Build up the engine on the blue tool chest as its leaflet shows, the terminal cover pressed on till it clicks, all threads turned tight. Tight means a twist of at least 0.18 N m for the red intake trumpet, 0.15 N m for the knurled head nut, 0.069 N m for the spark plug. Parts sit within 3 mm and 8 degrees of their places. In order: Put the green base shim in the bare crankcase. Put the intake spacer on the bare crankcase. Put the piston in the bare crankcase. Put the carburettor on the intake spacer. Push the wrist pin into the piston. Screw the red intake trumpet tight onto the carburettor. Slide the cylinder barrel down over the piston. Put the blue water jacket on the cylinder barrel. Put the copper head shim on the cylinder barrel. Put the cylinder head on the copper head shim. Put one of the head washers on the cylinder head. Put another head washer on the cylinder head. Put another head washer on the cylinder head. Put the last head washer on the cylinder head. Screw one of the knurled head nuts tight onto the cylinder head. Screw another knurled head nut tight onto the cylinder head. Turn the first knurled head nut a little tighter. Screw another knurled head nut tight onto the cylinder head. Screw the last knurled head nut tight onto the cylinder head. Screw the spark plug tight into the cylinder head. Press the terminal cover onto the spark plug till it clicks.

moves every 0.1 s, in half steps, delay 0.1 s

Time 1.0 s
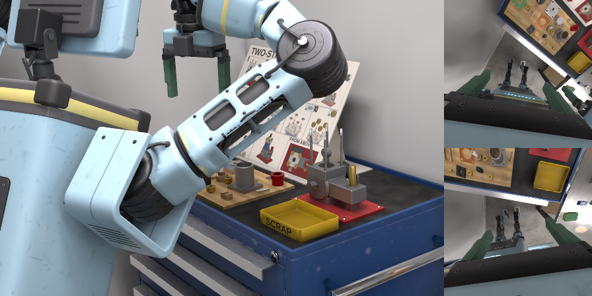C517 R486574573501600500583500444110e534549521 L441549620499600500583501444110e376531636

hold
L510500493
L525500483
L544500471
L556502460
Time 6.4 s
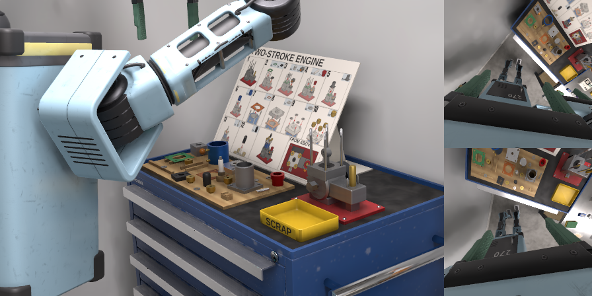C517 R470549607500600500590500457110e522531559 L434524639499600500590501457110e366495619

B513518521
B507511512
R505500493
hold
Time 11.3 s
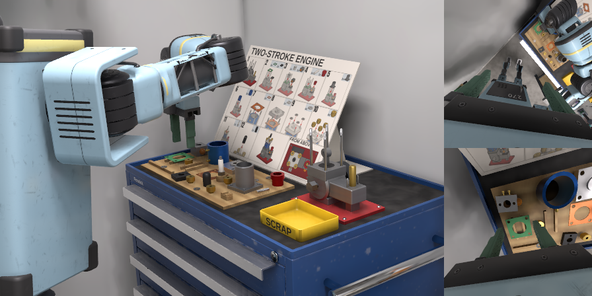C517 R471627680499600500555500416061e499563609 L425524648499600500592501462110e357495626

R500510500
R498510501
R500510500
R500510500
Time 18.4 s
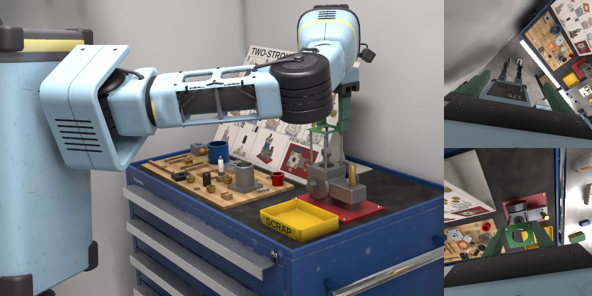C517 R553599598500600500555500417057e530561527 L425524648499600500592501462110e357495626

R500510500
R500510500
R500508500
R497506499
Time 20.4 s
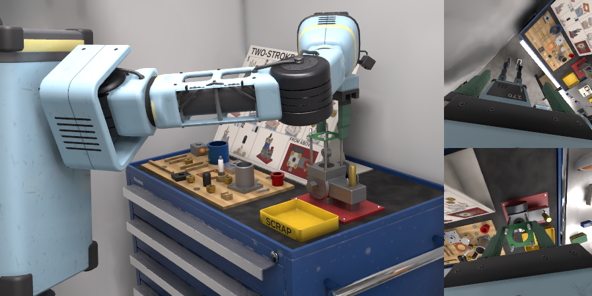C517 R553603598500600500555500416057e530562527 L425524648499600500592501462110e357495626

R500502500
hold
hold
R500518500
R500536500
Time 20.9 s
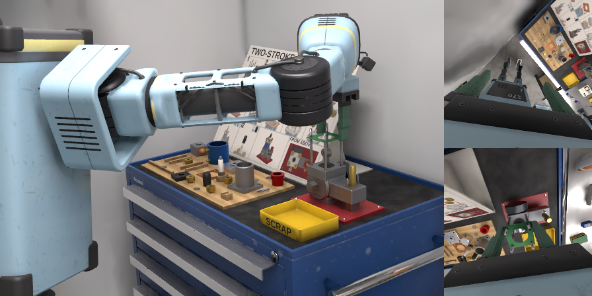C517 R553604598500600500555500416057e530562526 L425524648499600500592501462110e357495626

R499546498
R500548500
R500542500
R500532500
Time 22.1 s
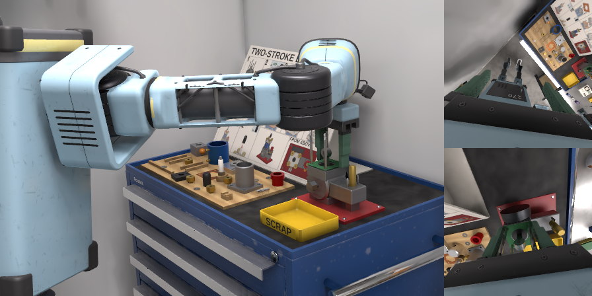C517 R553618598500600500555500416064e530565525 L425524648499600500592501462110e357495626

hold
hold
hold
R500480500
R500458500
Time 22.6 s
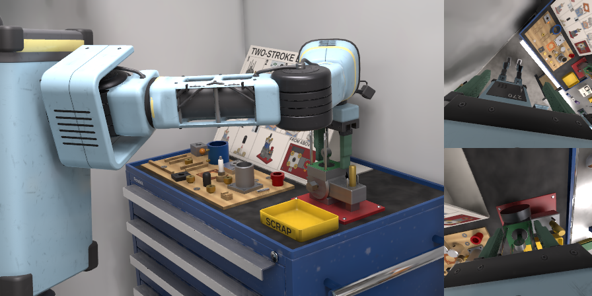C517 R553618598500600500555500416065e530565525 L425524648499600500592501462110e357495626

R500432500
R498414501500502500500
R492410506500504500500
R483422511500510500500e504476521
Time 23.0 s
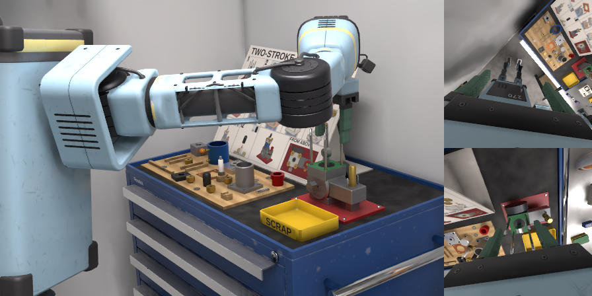C517 R553602598500600501554501416065e530563526 L425524647499600500592501462110e357495626

R462448522498522501500e502478517
R440474533498532501497
R425498542500542500500
R415510550501548502500
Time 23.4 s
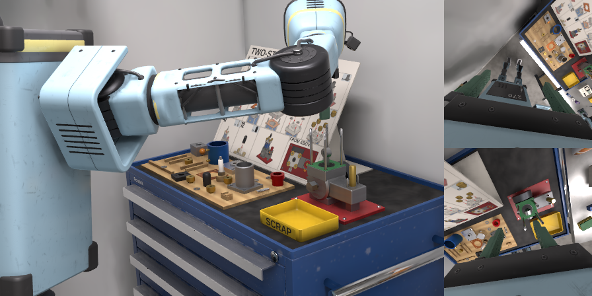C517 R543593604500600500537500407062e530559530 L426524648499600500592501462110e357495626

R413520549501550502500
R413526549501550502496
R414532548501552502500
R414536548501552502500e499488552
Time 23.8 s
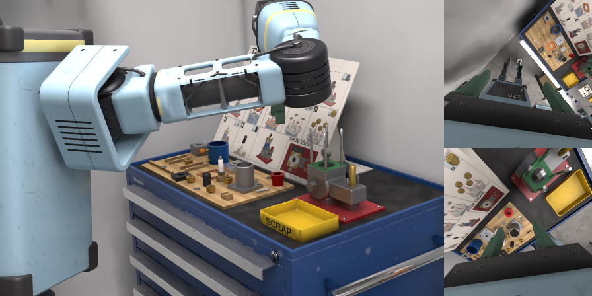C517 R524597615500600500500500400058e531557538 L425524647499600500592501462110e357495626

R415536545500550500500e498486553
R417536544500550500497e496490558
R418540546501552502500e494496564
R416540547501552502500e491496570
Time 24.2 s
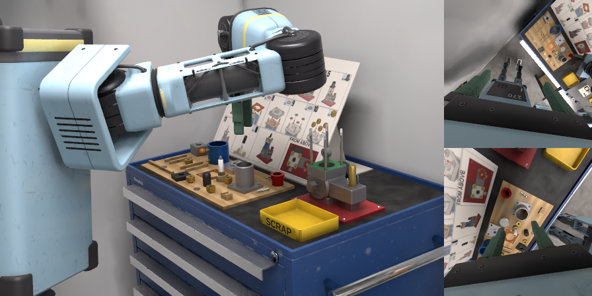C517 R506605624500600500463500407055e531555550 L425524647499600500592501462110e356494626

R416538547501550502500e486494574
R415538545501550502496
R417540544500552500500
R422540544500552500500
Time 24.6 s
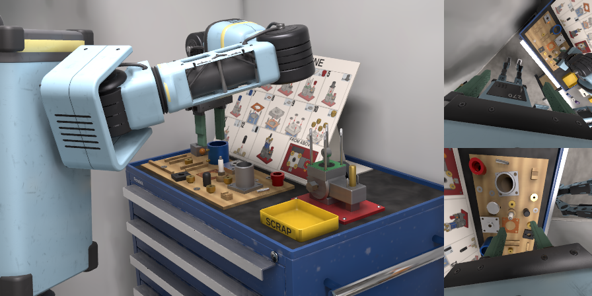C517 R488614634500600500431500428051e528554566 L425524648499600500592501462110e357495626

R430546540501548502500
R442550532501542502500
R462542522500530500500
R477532512500518500497
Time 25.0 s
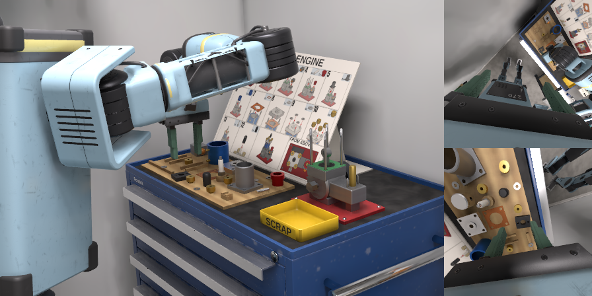C517 R473624642500600500411500455051e522557582 L425524648499600500592501462110e357495626

R489524505501508502497e494504510
R498522501
R500512500502500499500
hold
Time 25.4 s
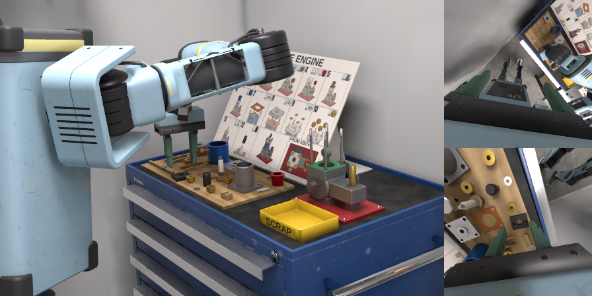C517 R471629643499600500408499460048e520558585 L425524647499600500592501462110e356494626

R500500500500500500500
hold
hold
hold
hold
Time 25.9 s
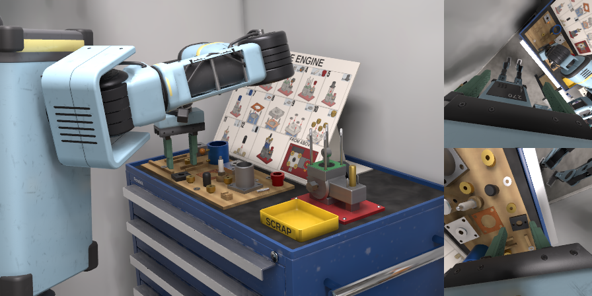C517 R471629643499600500408500460048e520559585 L425524648499600500592501462110e357495626

hold
R497512499
R496524497
R496528497
R497522499
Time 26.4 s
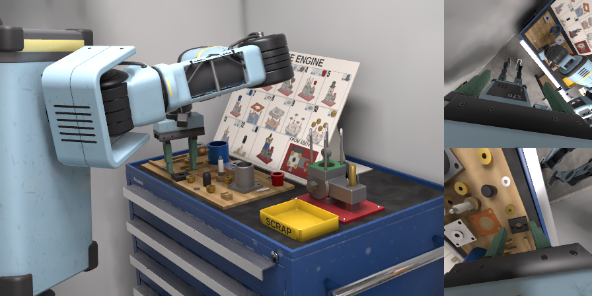C517 R471633643499600500408500460048e520560586 L425524648499600500592501462110e357495626

R500518500
R500512500
R500506500
hold
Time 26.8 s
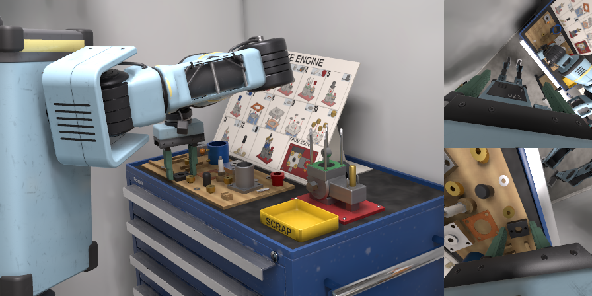C517 R471636643499600500408500460048e519562586 L425524648499600500592501462110e357495626

R500502500500502500479
hold
R500500500
hold
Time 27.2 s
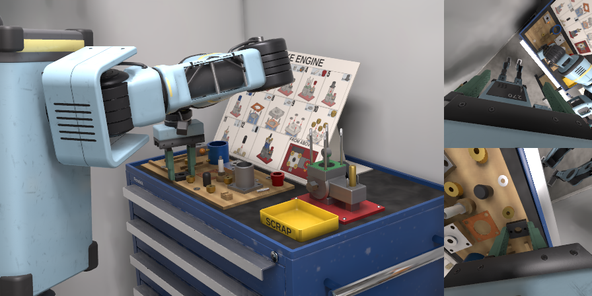C517 R471636643499600500408500461040e519562587 L425524648499600500592501462110e357495626

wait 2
R500480500
R502458499
R512438492500498500500
R525430483
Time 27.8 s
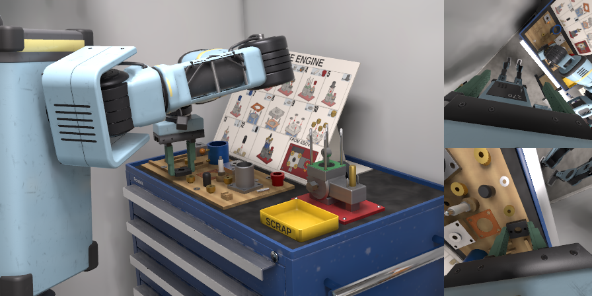C517 R471632643499600500408500461040e520560586 L426524648499600500592501462110e357495626

R546432468500498500500
R566442453500496500500e529474425
R576452446499494498500
R579458444
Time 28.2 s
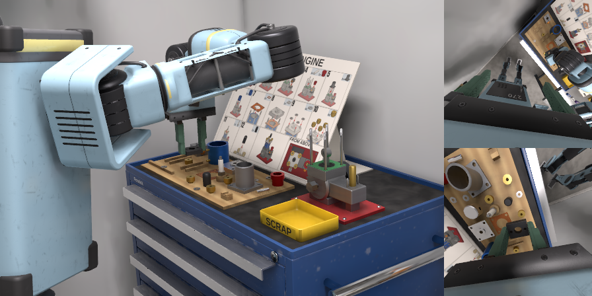C517 R480618636499600501409500459040e525554574 L425524648499600500592501462110e356495626

R579462444498496501500
R579462444498496501500
R579460444499496498500
R580462441499494498500
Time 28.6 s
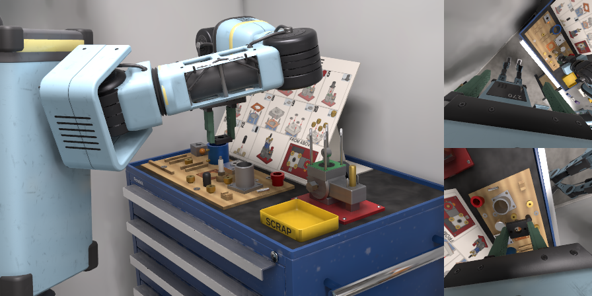C517 R498609624499600501410500456040e530555554 L425524648499600500592501462110e356495626

R581462443
R579462444500496500500
R579462444499496498500
R581466443499496498500
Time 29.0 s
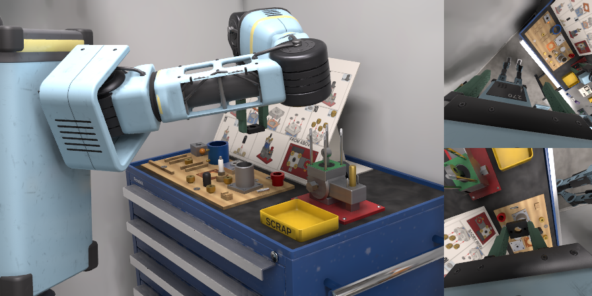C517 R515601612499600501412500452040e531558537 L425524647499600500592501462110e356495626

R583474442499496498500
R585480441500496500500
R586488440500496500500
R586494440499494498500
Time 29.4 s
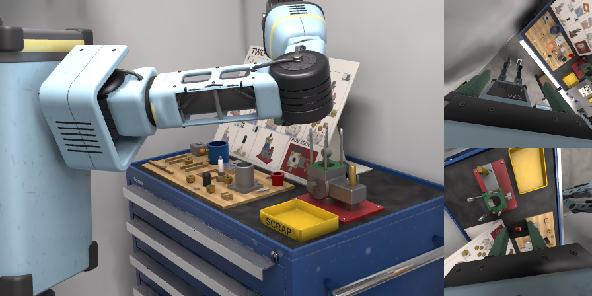C517 R533594599499600501414500450040e530561525 L425524648499600500592501462110e356495626

R585498439
R584500440499496498500
R572514448
R558532459499496498500
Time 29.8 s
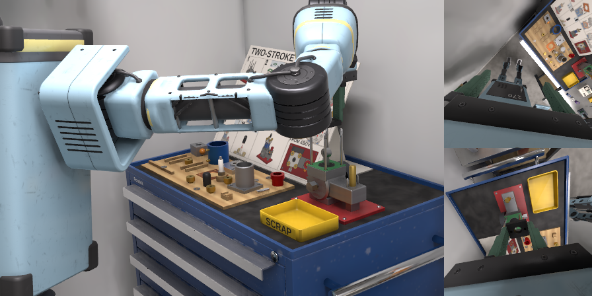C517 R552594586499600501416500446040e528564517 L425524648499600500592501462110e356495626

R537554475
R517568489
R505562497
R500544500e496510496
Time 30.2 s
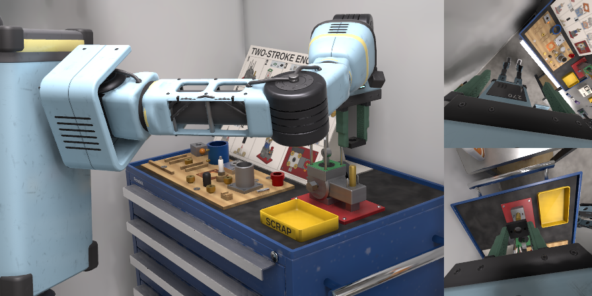C517 R561604580500600500416500445040e526566513 L426524648499600500592501462110e356495626

R498522501e497508499
Re498504501
hold
hold
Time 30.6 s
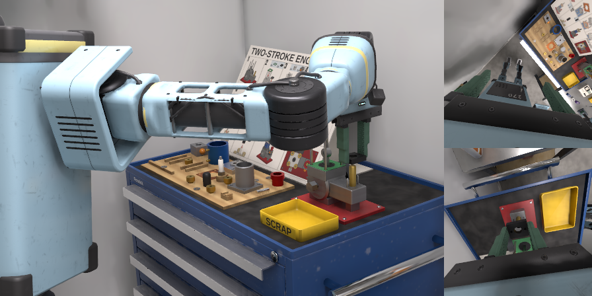C517 R561610580500600501416501445040e526568512 L426524647499600500592501462110e357495626

hold
hold
R500500500
hold
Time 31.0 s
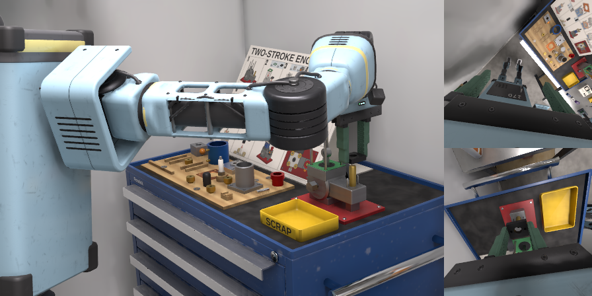C517 R561610580500600501416500445040e526568512 L425524648499600500592501462110e357495626

hold
R500502500
R499508498
R499510498
R500510500
R500510500501500502500
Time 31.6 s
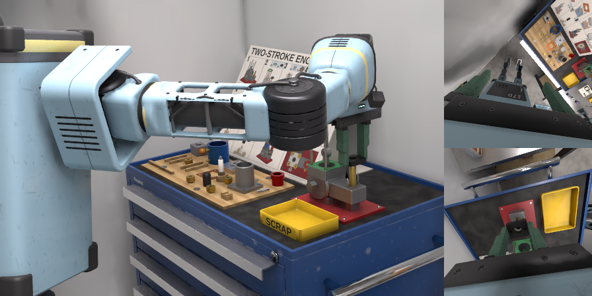C517 R560612580500600501416500445040e526568512 L425524648499600500592501462110e357495626

R500508500
R500506500
R498506501
R498508501
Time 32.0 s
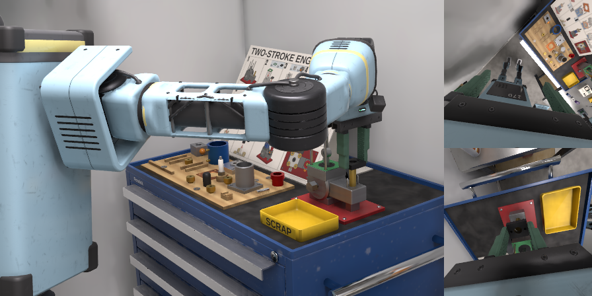C517 R560614580499600501416500445040e526568512 L425524648499600500592501462110e357495626

R500510500
R502510499
R500510500
R500512500
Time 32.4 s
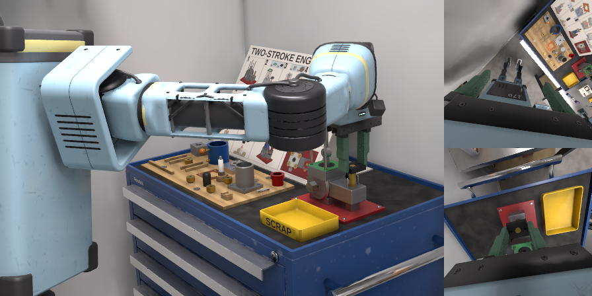C517 R560616580499600501416500445040e525568511 L425524648499600500592501462110e357495626

R500512500
R500510500
R500510500
R500508500
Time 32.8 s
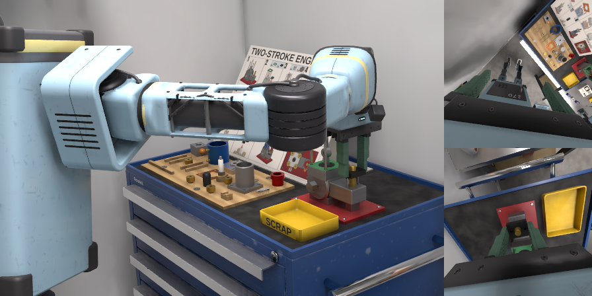C517 R560618580499600501416500445040e525568511 L425524648499600500592501462110e357495626

R500508500
R500508500
R500508500
R500508500
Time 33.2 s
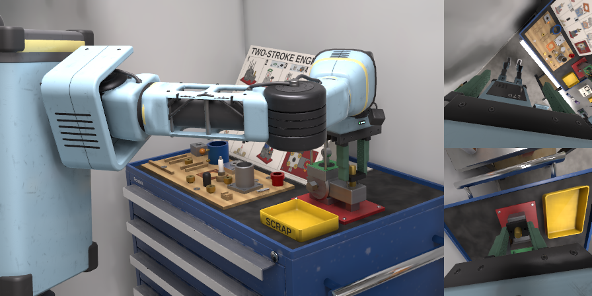C517 R560620580499600501416500445040e525568511 L425524648499600500592501462110e357495626

R500508500
R500510500
R500510500
R500510500
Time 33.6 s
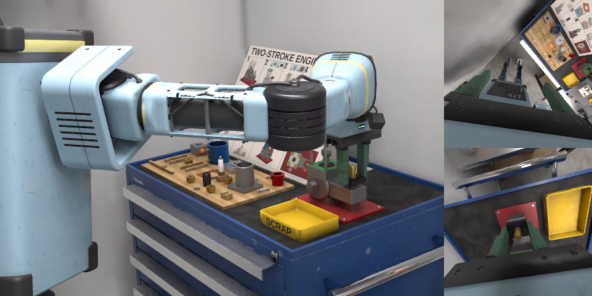C517 R560622580499600501416500445040e525569511 L425524648499600500592501462110e357495626

R501510502
R500508500
R500504500
hold
